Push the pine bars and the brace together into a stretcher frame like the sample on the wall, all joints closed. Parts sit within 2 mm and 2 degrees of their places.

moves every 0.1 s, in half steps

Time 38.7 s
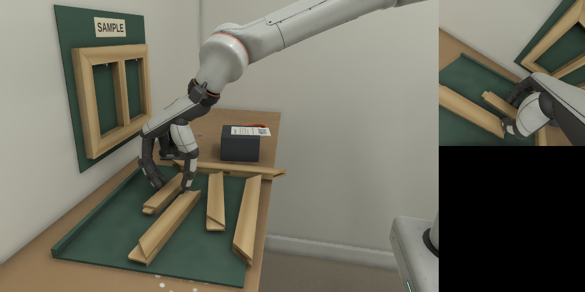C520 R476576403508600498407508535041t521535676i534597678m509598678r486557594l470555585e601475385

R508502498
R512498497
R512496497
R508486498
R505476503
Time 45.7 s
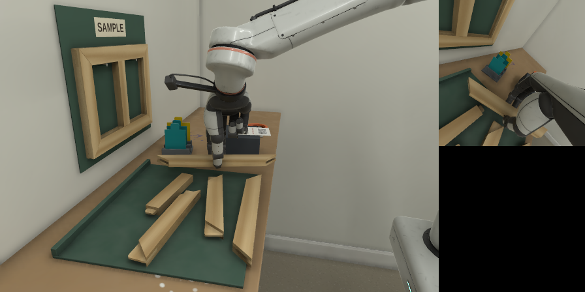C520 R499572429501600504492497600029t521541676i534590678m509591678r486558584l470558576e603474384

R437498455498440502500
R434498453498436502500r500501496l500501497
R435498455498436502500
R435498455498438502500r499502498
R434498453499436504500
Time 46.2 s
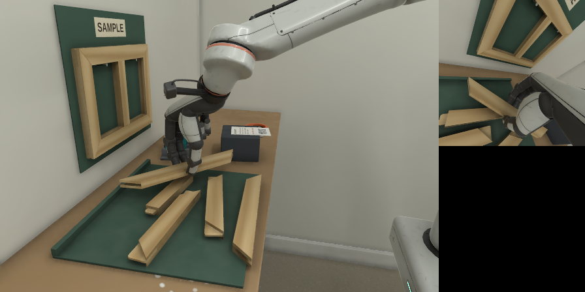C520 R480572416501600503438498578029t521541676i534590678m509591678r486560580l469559573e602474383

R435498455499436504500
R433496455497436505500
R436496459497440503500
R441496464497446505500
R450500468497452505500
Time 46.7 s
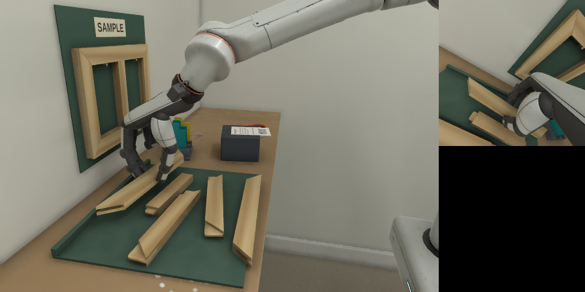C520 R463572405499600502406498533029t521541676i534590678m509591678r486560580l469559573e596477385

R464512477499464504500
R476524485498478502500
R490534494497490503500
R498534500
R502522502
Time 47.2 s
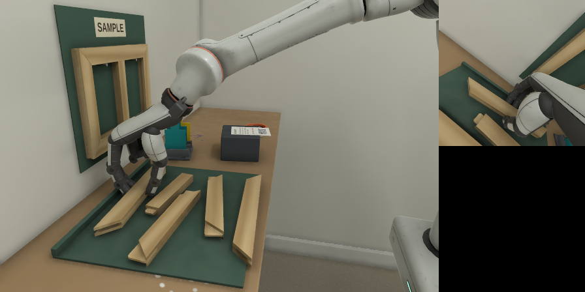C520 R458580402498600501402498519029t521541676i534590678m509591678r486560580l469559573e590480386

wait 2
Rt502520494i498490497m500491496r500501499
R502500500t501509498i499495499m500496499
Rt500499500i500501500m499500500r500499500
R502498502t500499500m500501500r500499500
R502496502t500499500i500502500m500502500
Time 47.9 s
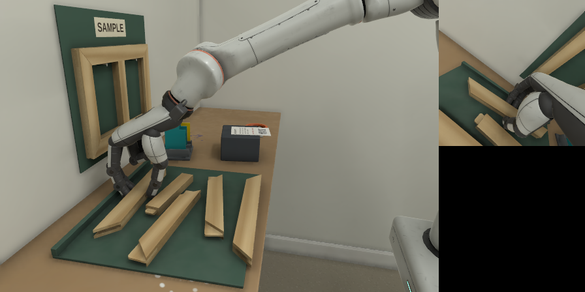C520 R458580402497600501402497519032t521539677i534592678m508592678r486560580l469559573e589480386

R504494501500500502500t500498500i500502500m500502500
R504494501506506509500t500497500i500504500m500504500
R506494501512510516500t500496500i500505500m500504500r500499506l501497504
R506494501512510518500r500499505l500498504
R506494501510510516500t500499500r500498510l501497508
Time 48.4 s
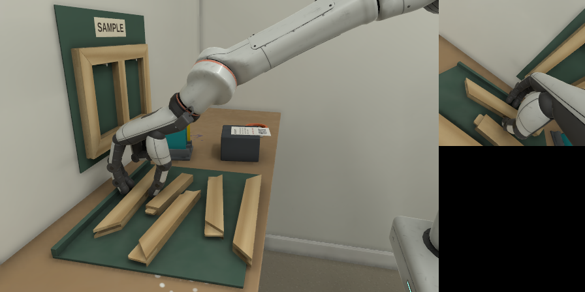C520 R459579403488599508404487525041t521535677i534598678m509597678r486559584l469557576e593478384

R506496499509508512500
R506494499507508513500r500499506l500500504
R506494501507512513500r500500503l501500503
R506496501507516513500r500500503
R504496501505518513500l501500502
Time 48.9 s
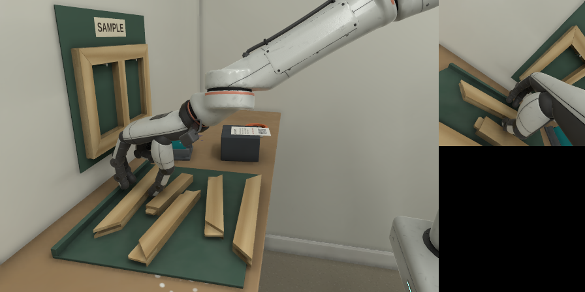C520 R459578403478596516409474533042t521535677i534598678m509597678r486557593l470556583e597476382

R504494501505518513500l500500502
R504494501507518515500l500500501
R507494503510522518500
R503494503511526520500
R489496505507520515500
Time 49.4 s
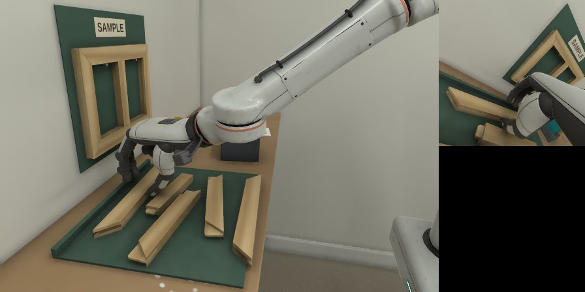C520 R459576404467590528423457547042t521535677i534598678m509597678r486557594l470556585e596476379

R473498508506514507500
R467498509502510502500
R471496506502508502500
R489490505
R506480501
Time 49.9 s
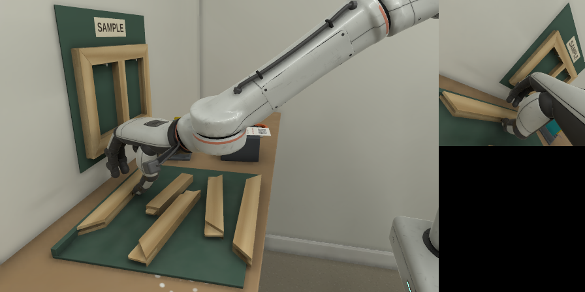C520 R452576406467588533429454552042t521535677i534598678m509597678r486557594l470556585e589480377

R510468500
R508464500497498497500
R513476503489492488500
R520486506482488483500
R524494507482486482500i500499500
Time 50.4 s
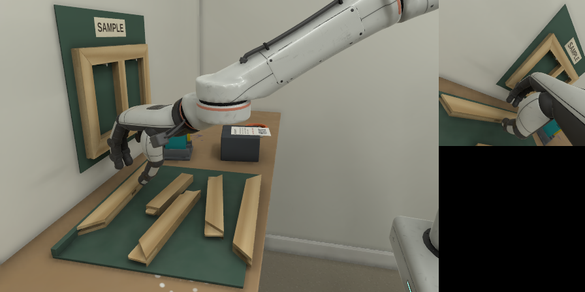C520 R456570406472592526423462552042t521535677i534598678m509597678r486557594l470556585e595477379

R524496505482486482500
R523500503482486482500
R524500505484486481500
R538504504486484481500
R551506501486480483500
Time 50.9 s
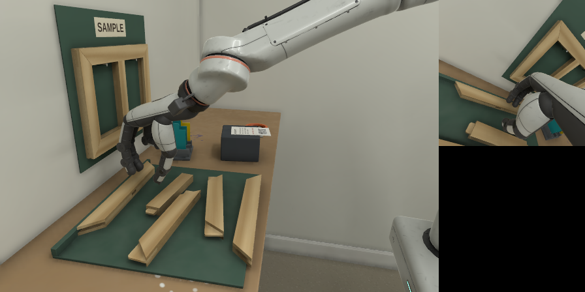C520 R462571406485598510413483546041t521535677i534597678m509597678r486557594l470556585e600475383

R549506501491480488500
R537510502494486493500
R522510499
R510506500500498498500
hold
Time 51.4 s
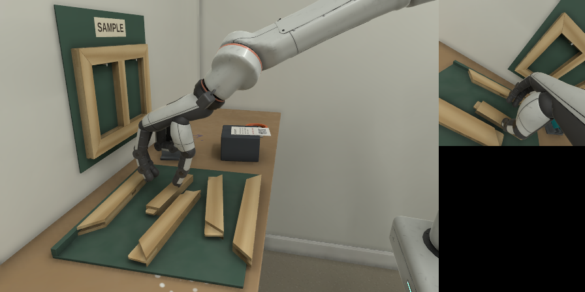C520 R472573405492600503407492535041t521535677i534597678m509597678r486557594l470556585e605473384

hold
hold
R508502498
R510508498
R508510498500498500500
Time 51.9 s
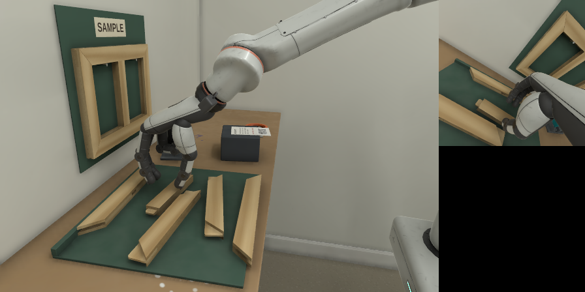C520 R473574405493600503407492535041t521535677i534597678m509597678r486557594l470556585e605473384

R504510499
R500506502
R495500503
R487498507
R481500508
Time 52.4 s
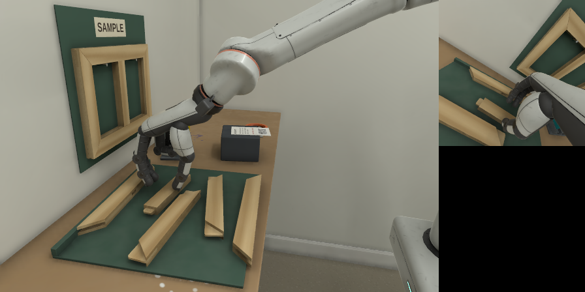C520 R471576405493600503406493534041t521535677i534597678m509597678r486557594l470556585e603474384

R479500509
R475498509t501501500
R477500509
R479496509
R491486504
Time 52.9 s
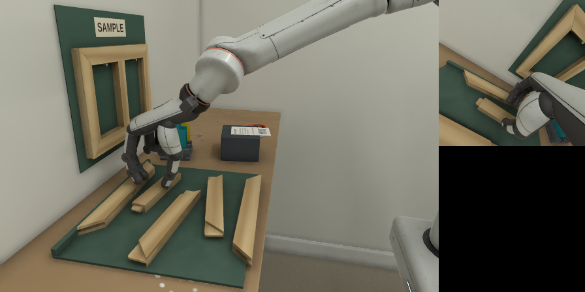C520 R465576407494600503406493534041t521535677i534597678m509597678r486557594l470556585e597476385

R502474498
R514474479500500500500
R523486456
R535496427499498496500
R543496409497496497500
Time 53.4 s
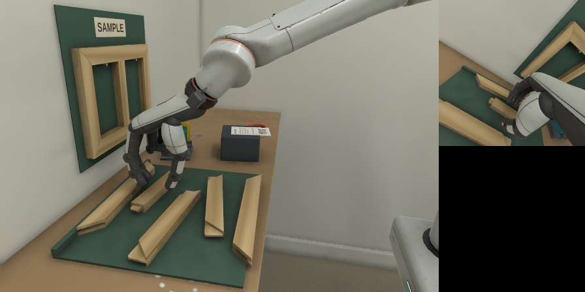C520 R469572398494600502406494534041t521535677i534597678m509597678r486557594l470556585e602474383

R548498401497496495500
R545500406
R532508432499498496500
R520514461499498496500
R511512483
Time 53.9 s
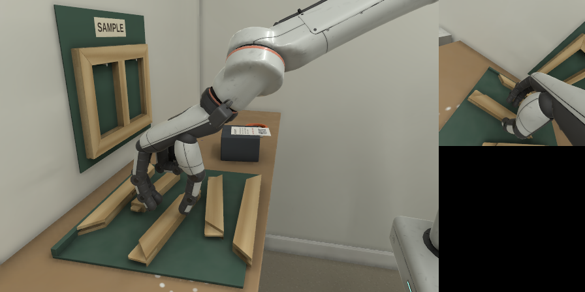C520 R478574377497600502405497532041t522535677i534597678m509597678r486557594l470556585e609472379

hold
R502498500
hold
hold
Rt500501500i500498500m500499500
R502502502i500499500
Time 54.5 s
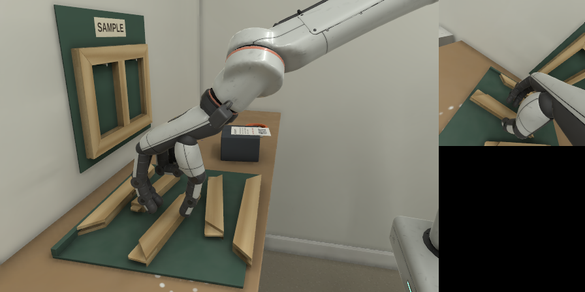C520 R479574377498600501405498532040t522536677i534597678m509597678r486557594l470556585e609472379

R502508502498500500500
R502510502
R502510502
R502508500
R502508500
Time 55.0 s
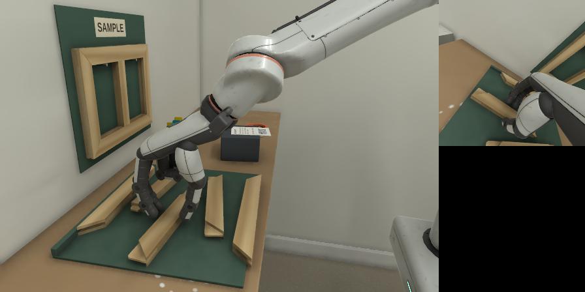C520 R479577377498600500405498532039t522536677i534596678m509597678r486557594l470556585e608472379

R502508500
R502508502
R502508502
R502508502
hold
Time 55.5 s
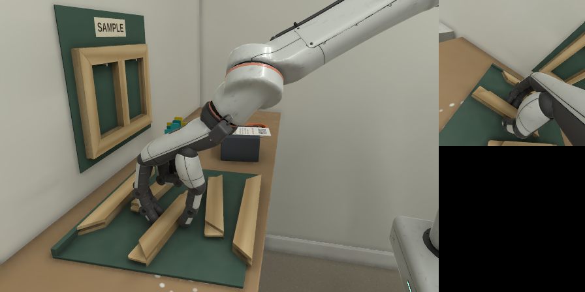C520 R479580377498600500405498532039t522536677i534596678m509597678r486557594l470556585e607473379

hold
hold
Rt500505500i500494500m500494500
hold
Rt500505500i500494500m500494500
Rt500501499i500498499m500499499
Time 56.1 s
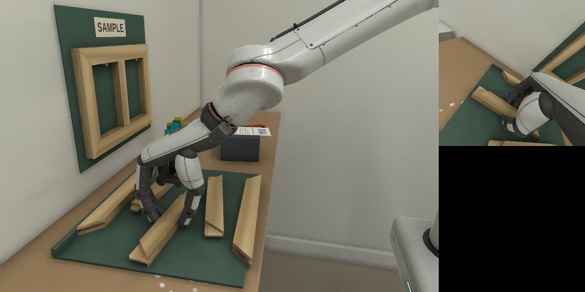C520 R479580377498600500405498532032t522539677i534592679m509592679r486557594l470556585e607473378

Rt500510498i499495499m500496498r500500498l500500498
Rt501518495i498491497m500492496r500500496l501500496
Rt502524493i498489497m500490496r500500496l501501496
Rr500500496l501501496
R502488502i499488497m499489496r500500496l501501496
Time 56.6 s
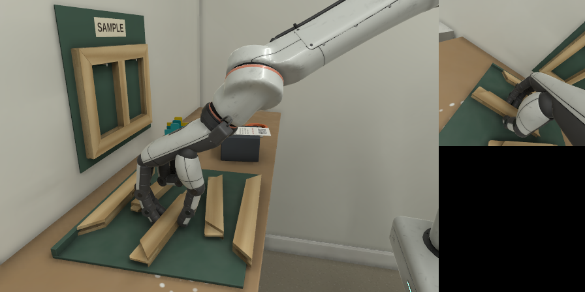C520 R479580377498600500405498532029t521541676i533591678m509591678r486557589l470557580e607473379

R502470502t502522494r500500496
R502458498500506500500r500501496l500501497
R501460494500516500500i498488496r500501496l500501497
R497474486500534498500
R496488480500556498500r499501496l500501497
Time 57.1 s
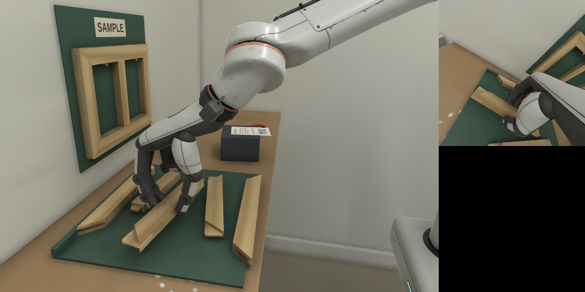C520 R478572375498600500410498544029t521541676i534590678m509591678r486558583l470558575e608472378

R492498473500572500500
R491500469502580500500
R491500469502580498500r500502499l500501499
R491500469502582498500
R491500469502582498500
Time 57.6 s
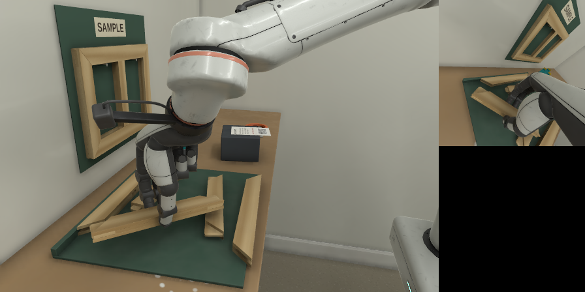C520 R476571368498600501455498589029t521541676i534590678m509591678r486559580l469559573e590480367

R494502471502576498500r499502499
R494506475500568498500
R495514479500556498500
R497524486500536498500
R501534494500516498500
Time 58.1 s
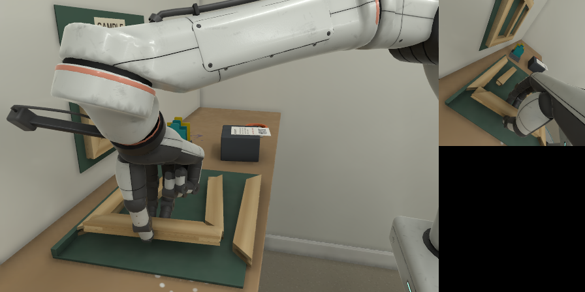C520 R474574361499600503518497598029t521541676i534590678m509591678r485561580l469560572e571497359

R502530500
R502516502
hold
R502498502498500500500
hold
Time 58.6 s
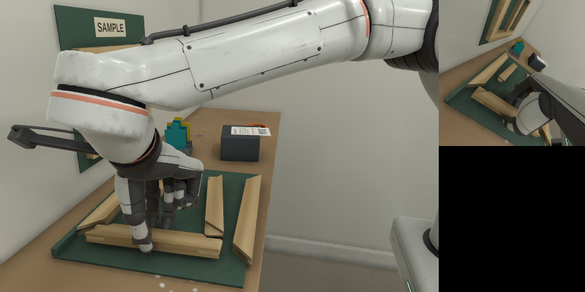C520 R474578361500600502519498598029t521541676i534590678m509591678r485561580l469560572e569498359

hold
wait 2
R498502502500502500500
R497504503500502502500
R498508502
R502508502
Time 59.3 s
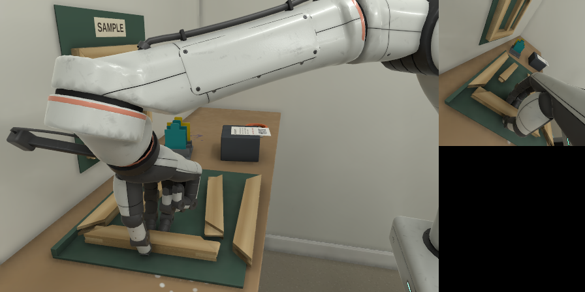C520 R473579361499600502520498598029t521541676i534590678m509591678r485561580l469560572e569499359

R504508501
R502498502
hold
hold
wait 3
R497498507
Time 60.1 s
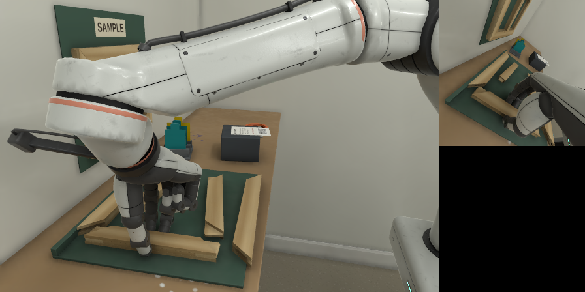C520 R473580361499600502520498598029t521541676i534590678m509591678r485561580l469560572e569499359

R489500515500502500500
R483500518
R483500518
R485500518t504523494m500490497
R488500513
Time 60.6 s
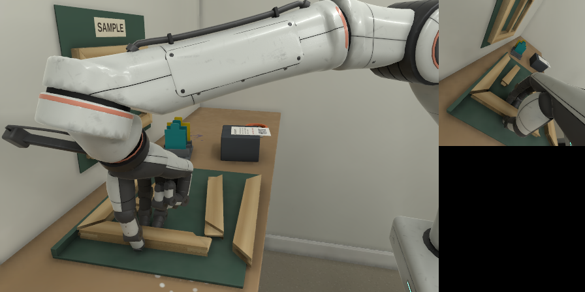C520 R469580365500600502521498598029t521541676i534590678m509591678r485561580l469560572e565502360

R493500508
hold
hold
R500500502
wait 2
R503498503
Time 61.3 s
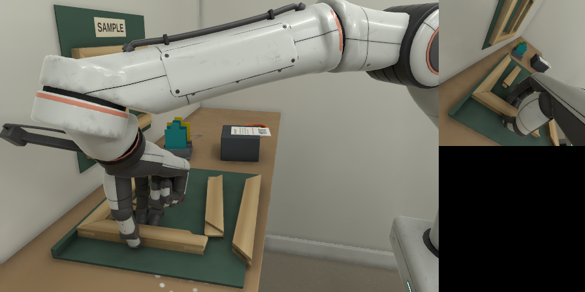C520 R468580366500600502521498598029t522541677i534590678m509591678r485561580l469560572e565503360

hold
R503498503
hold
hold
R502500502
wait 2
Rt501512497i499494498m500495498
R502498502t499500500i500499500m500499500
Rt500499500i500501500m500501500
Rt500499500i500502500m500502500
R502496502t500499500i500502500m500503500
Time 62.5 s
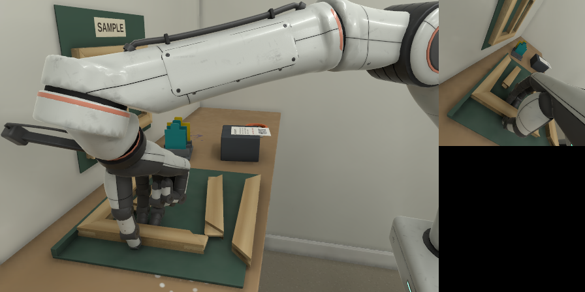C520 R468580366499600502521498598033t521538677i534592678m509593678r485561580l469560572e565502360

R502492502t500498500i500503500m500503500
R502480502t500495500i500505500m500505500r500497504l501497503
R502466502500498500500t500497500r501496505l500498504
R508462507500490500500r500497509l501497508
R515468513500480500500t500501500r500499506l501499505
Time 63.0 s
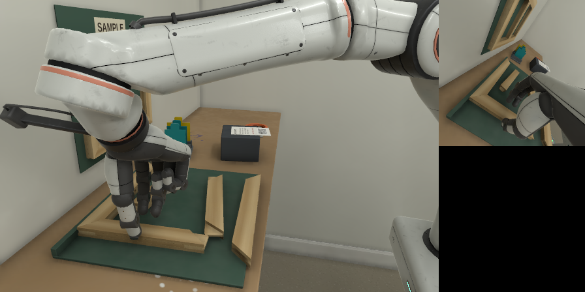C520 R469573367499600502516498599042t521535677i534597678m509598678r486557587l469556579e567500361

R525480521500464500500
R533490528500452500500r500500503l500500502
R538496533500442502500r500500503l500500502
R543496538500434502500r500500503l500500502
R547496539500430500500r500500503l501500502
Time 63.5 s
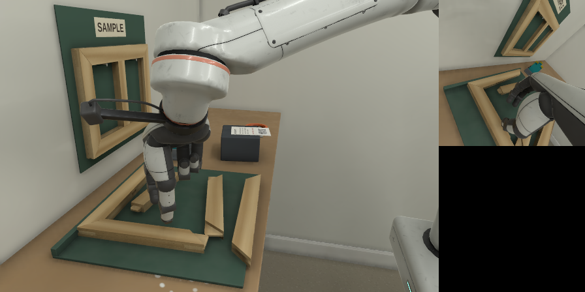C520 R478572375499600502465498594041t521535677i534597678m509598678r486557592l469556582e589481369

R549498538500430500500l501500502
R550498542500426502500
R548496543500426502500l501499502
R545496539500432502500
R538498533498444502500
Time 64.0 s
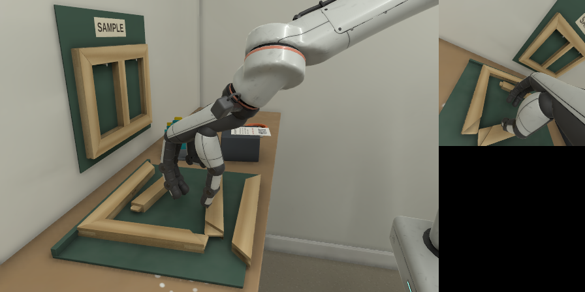C520 R490572385498600501415498552041t521535677i534597678m509598678r486557594l470555585e616471379

R533498528498452500500
R528496527500458500500
R524496525500464502500
R519498522500470502500
R518498518500472500500
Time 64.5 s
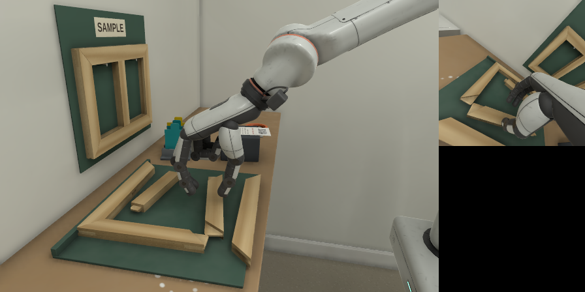C520 R496572390497600501402497522041t521535677i534597678m509598678r486557594l470555585e626469381

R520500518500472500500
R516506517500474500500
R513514513500478500500
hold
R505504503498496500500
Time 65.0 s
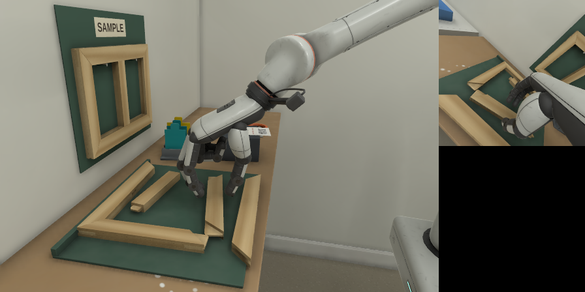C520 R499574394497600500400497501041t521535677i534597678m509598678r486557594l470555585e627469381

hold
hold
hold
R500500500t500501500i500499500m500498500
R500504500
R502508500t500501500
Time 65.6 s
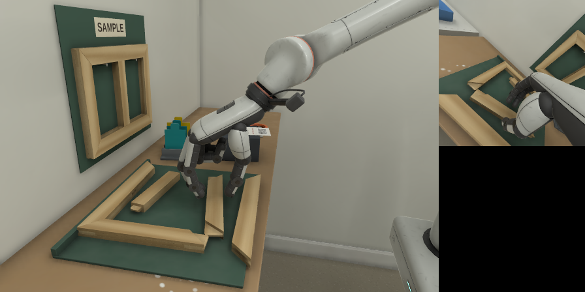C520 R499575394497600500400497501039t521536677i534597678m509596678r486557594l470555585e627469381

R502510500i500499500
R502510500
R500510500
R500508502
R502508502
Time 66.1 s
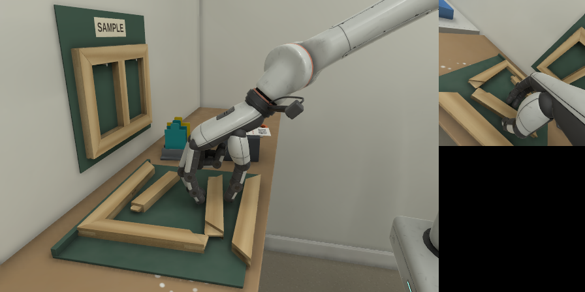C520 R499578394497600500400497501039t521536677i534596678m509596678r486557594l470555585e626469382

R502510502
R502510500
R502508500
hold
hold
Rt500503500i500497500m500497500
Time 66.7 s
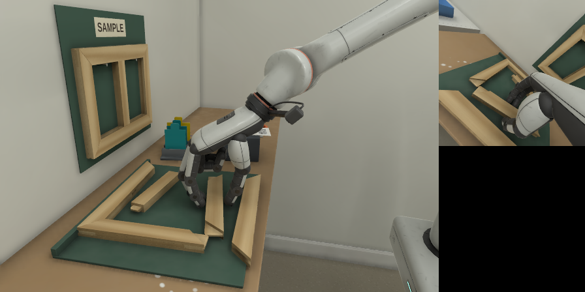C520 R499580394498600500400498501038t521537677i534596678m509596678r486557594l470555585e625470382

Rt500506500i500495500m500494500
Ri500495500
Rt500506500i500495500m500494500
R500500502t500505499i499498500m499498499l500500499
Rt501514496i499494498m499494497r500501497l500501497
Rt502522493i498491497m499491496r500500496l501500496
Rt502524493i499489497m500489496r500500496l501501496
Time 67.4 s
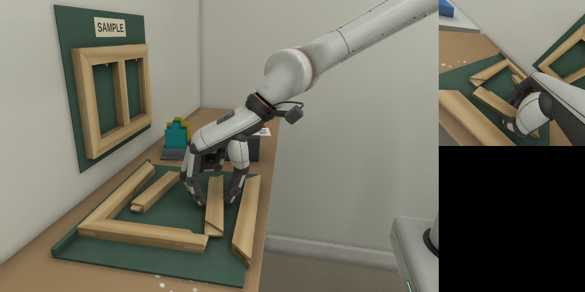C520 R499580394498600500400498501030t522540677i534591678m509591678r486558592l470556583e625470382

R502496500i499488497m500489496r500500496l501501496
R502480500r500500496l501501496
R500466502500498500500r500501496
R498460511500492500500r500501496l500501497
R496466519500484498500r500501496l500501497
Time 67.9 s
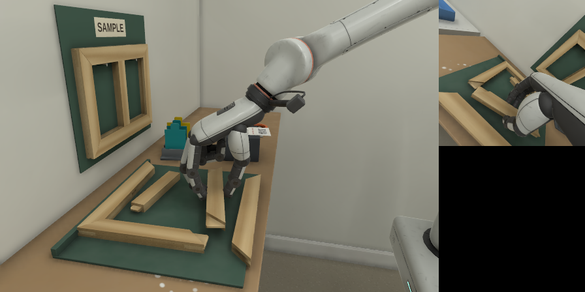C520 R499575395498600500400498498029t522541677i534591678m509591678r486558585l470557577e627469382

R493478526500476498500
R491492535500468500500r499501497l500501497
R490498539500464500500
R488498546500458500500r499502498
R487498552498450500500
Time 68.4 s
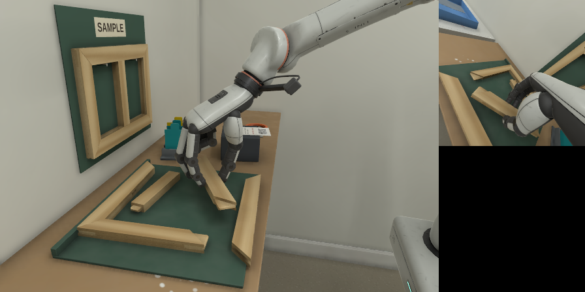C520 R497572404498600500405498468029t522541677i534591678m509591678r486559581l469559573e618470386

R484500559498444500500
R484500565500438500500r500502499l500501499
R483500569500436500500
R483500571500434498500
R484502567500436498500
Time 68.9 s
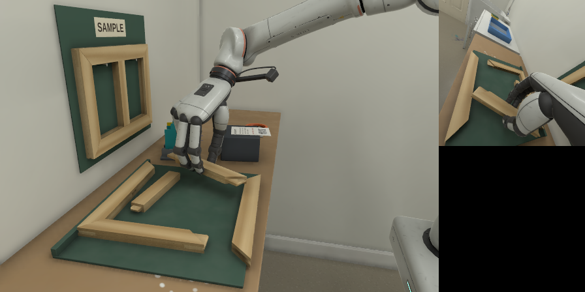C520 R492571421498600498438497421029t522541677i534591678m509591678r486561580l469560572e595479401

R484502565500436498500
R486504558500444498500
R489514543502458498500
R494524528502472498500
R499532513
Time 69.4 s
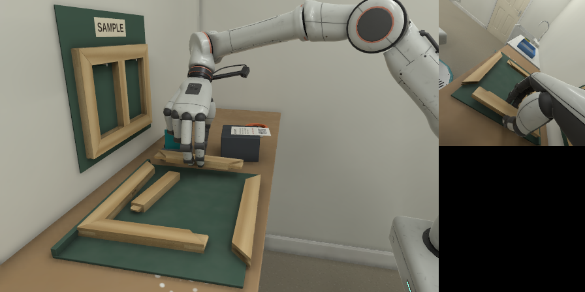C520 R488574434499600497479497402029t522541677i534591678m509591678r486561580l469560572e577496414

R501528504
R502514500
R502504500502500500500
hold
hold
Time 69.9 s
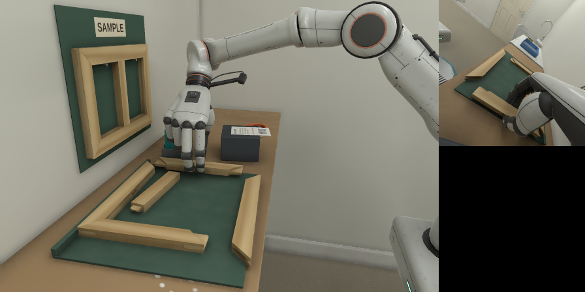C520 R488578435500600498480498402029t522541677i534591678m509591678r486561580l469560572e576498415

hold
R500500500
R498504500500500498500
R500508502
R502510502
R502510500
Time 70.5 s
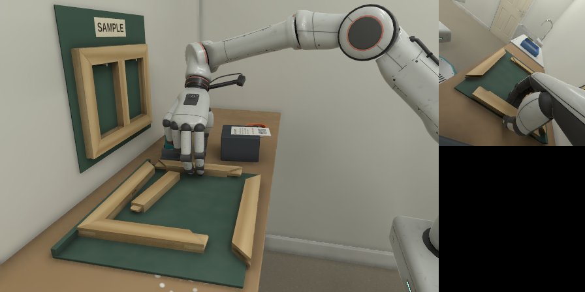C520 R488580435501600497480497402029t522541677i534590678m509591678r486561580l469560572e575499416

R502498500
hold
hold
hold
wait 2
R493498495
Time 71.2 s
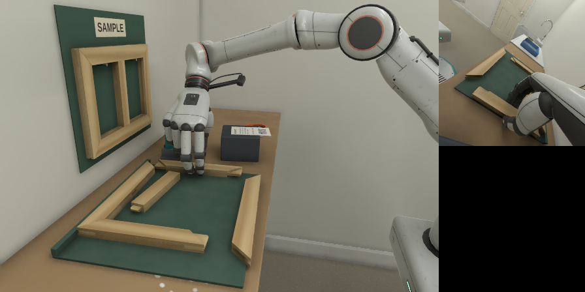C520 R488580435501600497480498402029t522541677i534591678m509591678r486561580l469560572e575499416

R484500491
R479500490
R479498490
R480500492
R484500493
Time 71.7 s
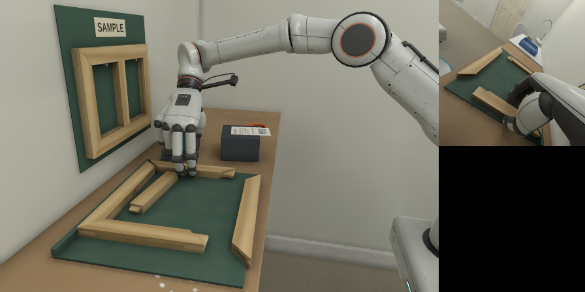C520 R483580433501600497480498402029t522541677i534590678m509591678r486561580l469560572e571502416

R491498498
hold
hold
hold
hold
R502498498
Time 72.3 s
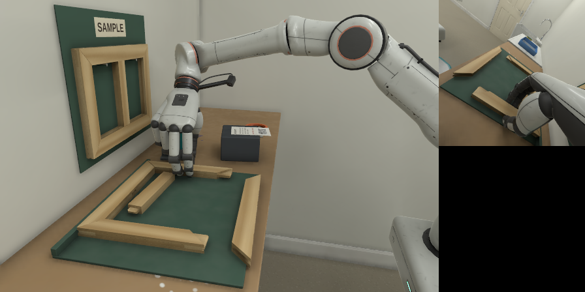C520 R481580432501600497480498402029t522541677i534591678m509591678r486561580l469560572e570503416

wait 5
R502500498
Ri497488496
hold
hold
Rt501512497i500494498m500495498
R500498500t501500500i501500500m500500501
Rt500499500i501501500m500501500
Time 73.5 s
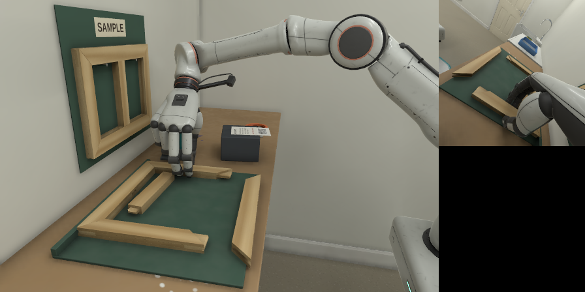C520 R481580432501600497480498402031t522539677i534591678m510592679r486561580l469560572e570503415

R502496502t500499500i500502500m500502500
Rt500499500i500502500m500502499
R502494500t500498500i500503500m500503500
R502482500t500495500i500505500m500505500r500497504l501498504
R502470498t500496500r500496505l500498504
